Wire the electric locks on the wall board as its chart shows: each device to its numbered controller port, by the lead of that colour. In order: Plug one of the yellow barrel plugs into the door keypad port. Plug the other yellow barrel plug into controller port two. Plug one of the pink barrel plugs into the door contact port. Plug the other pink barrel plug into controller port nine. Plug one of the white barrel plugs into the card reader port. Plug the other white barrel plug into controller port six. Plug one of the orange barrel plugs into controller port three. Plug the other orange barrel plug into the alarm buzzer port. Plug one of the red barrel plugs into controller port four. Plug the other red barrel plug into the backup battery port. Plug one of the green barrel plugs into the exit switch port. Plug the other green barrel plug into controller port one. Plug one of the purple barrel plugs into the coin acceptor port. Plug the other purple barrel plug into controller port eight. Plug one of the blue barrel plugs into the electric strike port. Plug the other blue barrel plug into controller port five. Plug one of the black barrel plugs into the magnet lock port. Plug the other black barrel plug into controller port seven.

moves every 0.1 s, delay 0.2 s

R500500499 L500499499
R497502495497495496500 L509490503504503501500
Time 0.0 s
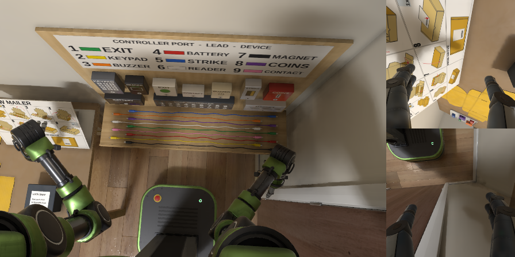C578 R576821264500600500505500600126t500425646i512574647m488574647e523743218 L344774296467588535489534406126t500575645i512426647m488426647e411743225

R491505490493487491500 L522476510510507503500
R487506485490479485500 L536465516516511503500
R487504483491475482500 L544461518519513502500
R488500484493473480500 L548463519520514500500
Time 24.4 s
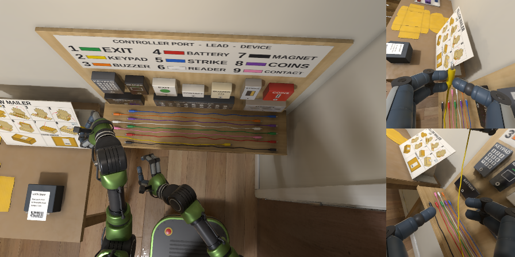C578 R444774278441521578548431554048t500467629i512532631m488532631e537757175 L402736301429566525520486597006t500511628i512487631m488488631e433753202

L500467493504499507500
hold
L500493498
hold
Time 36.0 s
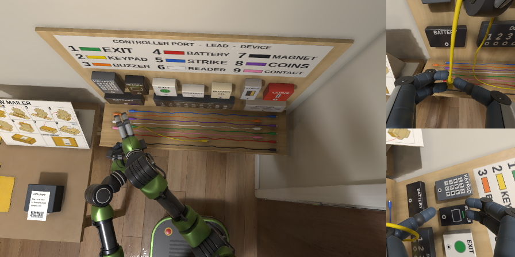C578 R433735311460514590510402519048t500467629i512532631m488532631e510745204 L430775294494551586599514499006t500512630i512490632m488489631e433757163

Lt500486489i500510493m500510493
Lt500486489i500511493m500511493
Lt500487491i500511493m500512492
Lt500490494m500513492
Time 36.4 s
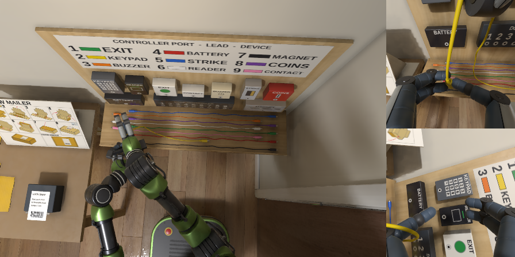C578 R433735311460514590510402519048t500467629i512532631m488532631e510745204 L430775294494551586599514499001t500509627i512492630m488489631e433757163

Lt500490495i500509495
hold
hold
Rt500501501
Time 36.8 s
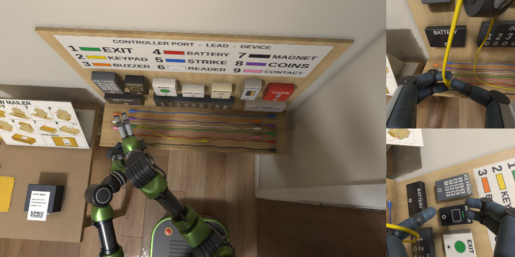C578 R433735310460514590510402519048t500467629i512532631m488532631e510745204 L430775294494551586599514499000t500508626i512494630m488489631e433757163

Rt500491513i500508511m500508511
Rt500486518i500513515m500513515
Rt500486516
Rt500491509i500508506m500508506 Lt500491496m500514491
hold
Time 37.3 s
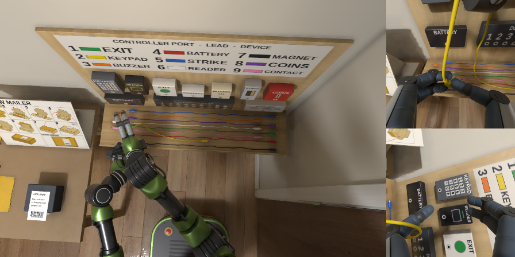C578 R433735310460514590510402519065t500458641i512540641m488540641e510745204 L430775294494551586599514499000t500508626i512494630m488489631e433757163

Rt500499501i500502501m500502501
Rt500501499 Lt500488493i500509494m500512493
Rt500501498
Rt500501498
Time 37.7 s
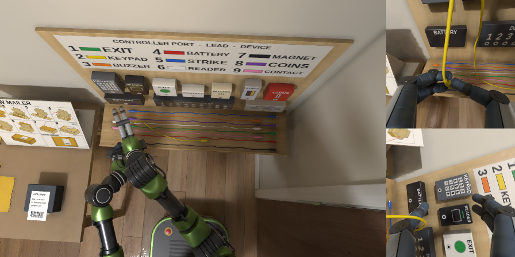C578 R433735310460514590510402519083t500448650i512548647m488548647e510745204 L430775294494551586599514499000t500508627i512494630m488489631e433757163

Rt500501498
Rt500502498
Rt500502498
Rt500501498
